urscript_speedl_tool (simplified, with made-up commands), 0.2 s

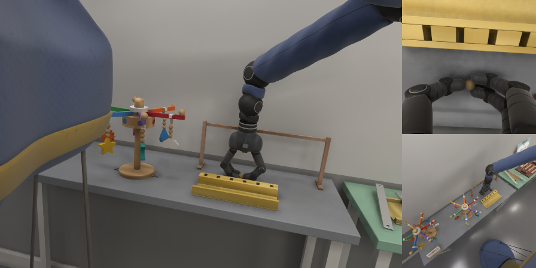R 174 401 953, 2 100 7, -97 0 23, 8, tips 0 -18 158, 15 13 159, -15 13 160. Base. Camera 404, 2 26 97, 100 -9 0

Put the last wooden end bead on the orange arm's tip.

speedl(in_tool([-0.001, 0.001, -0.046, 0.00, 0.00, 0.00]), a=5)
rq_move(255)
set_thumb([0.000, 0.000, 0.000])
set_index([0.000, 0.000, 0.000])
set_middle([0.000, 0.000, 0.000])
set_base([0.000, 0.000, 0.00])
